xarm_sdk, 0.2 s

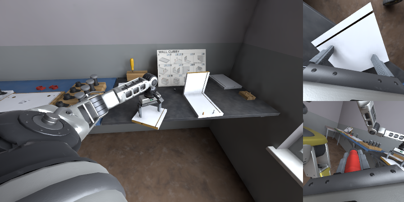R 179 39 892, -35 93 9, 80 25 54, 27. L 478 459 830, 0 0 -100, -95 33 0, 109. Base. Head 46 35. Camera 99 61 1299, 57 58 -58, 71 -70 0
right.set_servo_cartesian([179.1, 39.4, 892.1, 80.2, -56.6, -151.0])
right.set_gripper_position(207)
left.set_servo_cartesian([477.6, 459.2, 829.9, -180.0, 0.3, -109.0])
left.set_gripper_position(846)
base.move(0.0, 0.0, 0.0)
head.move(45.5, 35.3)

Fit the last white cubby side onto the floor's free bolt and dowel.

right.set_servo_cartesian([180.6, 40.7, 891.8, 80.2, -56.8, -151.1])
right.set_gripper_position(129)
left.set_servo_cartesian([483.4, 446.5, 813.9, -180.0, 0.3, -96.5])
left.set_gripper_position(847)
base.move(0.1, 0.0, 0.0)
